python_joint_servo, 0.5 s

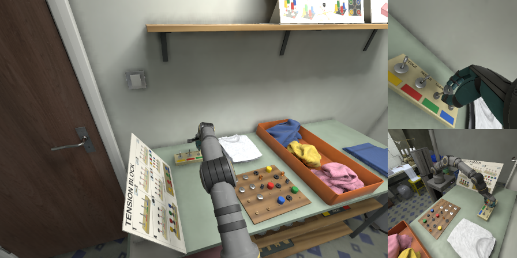R joints -1 56 -20 54 26 37 -14, 698 -81 886, 0 0 -100, 99 -13 0, 21, tips 13 22 104, 20 56 105, 5 56 105. Torso joints 490. Base. Camera 26 135 1482, 80 -22 -56, -27 -96 0
arm.servo_j([-0.018, 0.971, -0.349, 0.935, 0.448, 0.641, -0.238])
arm.gripper.move(0.021)
arm.move_thumb(0.013, 0.022, 0.104)
arm.move_index(0.020, 0.056, 0.105)
arm.move_middle(0.005, 0.056, 0.105)
torso.move(0.490)
base.move(0.000, 0.000, 0.000)

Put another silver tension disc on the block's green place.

arm.servo_j([-0.014, 0.980, -0.346, 0.929, 0.449, 0.636, -0.240])
arm.gripper.move(0.006)
arm.move_thumb(0.014, 0.032, 0.102)
arm.move_index(0.020, 0.051, 0.104)
arm.move_middle(0.005, 0.051, 0.103)
